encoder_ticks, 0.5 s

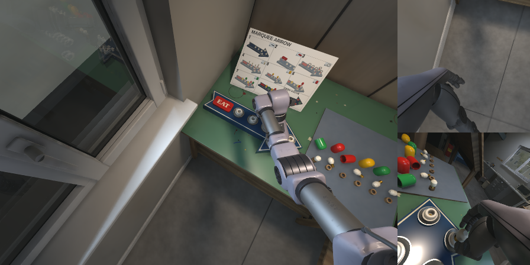R joints 29 13 45 4 -111 168, 401 -438 894, 0 0 -100, -100 -4 0, 31, tips 15 23 124, 22 69 125, 5 69 124, -12 41 58, -28 39 53. L joints -34 0 51 6 -32 0, -168 256 660, -79 -9 -61, -61 -3 79, 96, tips 15 12 123, 26 -105 124, 5 -106 125, -16 -106 122, -40 -102 103. Torso joints 646. Base. Camera 214 -15 1733, 35 -10 -93, -27 -96 0
2375,2200,2562,2097,783,3954,31,15,23,124,22,69,125,5,69,124,-12,41,58,-28,39,53,1656,2049,2625,2117,1687,2044,96,15,12,123,26,-105,124,5,-106,125,-16,-106,122,-40,-102,103,646,0,0,2048

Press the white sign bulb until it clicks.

2277,2154,2698,1883,837,3639,34,15,22,124,23,71,126,5,71,125,-11,40,66,-27,37,59,1656,2048,2625,2116,1687,2045,96,15,12,123,26,-105,124,5,-106,125,-16,-106,122,-40,-102,103,646,0,0,2048
